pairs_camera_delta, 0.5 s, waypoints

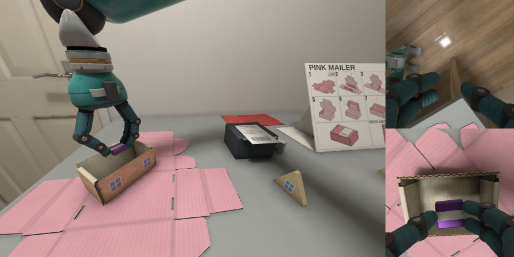R -169 35 284, -1 90 43, 53 -36 77, 29, tips 0 -23 145, 12 23 147, -12 24 146. L -385 118 -71, 0 91 42, -85 -22 48, 25, tips 0 22 145, 12 -20 146, -12 -21 147. Base. Head -45 25. Camera 1049, 0 -91 -42

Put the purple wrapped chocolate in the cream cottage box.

R: position x=-1 y=+45 z=+22 rotation rx=+0.1 ry=-0.2 rz=-0.1 grip=-15 thumb thumb_x=+0 thumb_y=+8 thumb_z=-3 index index_x=+0 index_y=-8 index_z=-3 middle middle_x=+0 middle_y=-6 middle_z=-2 | L: position x=+0 y=+0 z=+0 rotation rx=+0.1 ry=+0.0 rz=-0.1 grip=+1 thumb thumb_x=+0 thumb_y=+0 thumb_z=+1 index index_x=+0 index_y=+0 index_z=+0 middle middle_x=+0 middle_y=+0 middle_z=+0 | base forward=+0 left=+0 turn_left=+0.0
